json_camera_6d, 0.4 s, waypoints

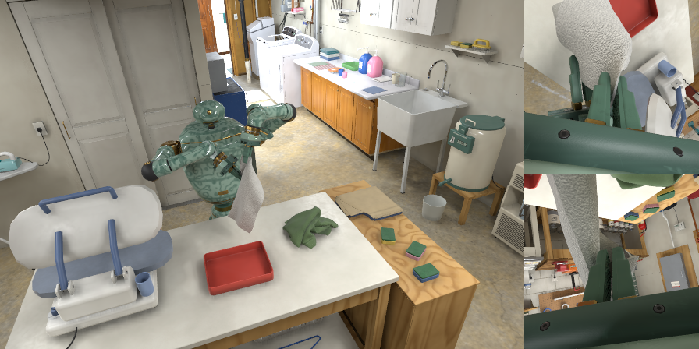R -91 17 1572, 76 65 -1, 43 -49 76, 4. L -72 -64 1500, -22 96 19, -46 7 -89, 5. Base. Camera 1162, -8 -86 -51
{"right": {"position": [-0.091, 0.017, 1.572], "rotation": [-0.491, 0.576, 0.653, 0.429, -0.492, 0.757], "gripper": 0.004}, "left": {"position": [-0.072, -0.064, 1.500], "rotation": [0.861, 0.282, -0.423, -0.457, 0.068, -0.887], "gripper": 0.005}, "base": [0.000, 0.000, 0.000]}

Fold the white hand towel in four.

{"right": {"position": [-0.121, 0.011, 1.573], "rotation": [-0.673, 0.494, 0.550, 0.280, -0.518, 0.808], "gripper": 0.000}, "left": {"position": [-0.073, -0.064, 1.515], "rotation": [0.890, 0.397, -0.226, -0.255, 0.022, -0.967], "gripper": 0.004}, "base": [0.000, 0.000, 0.000]}
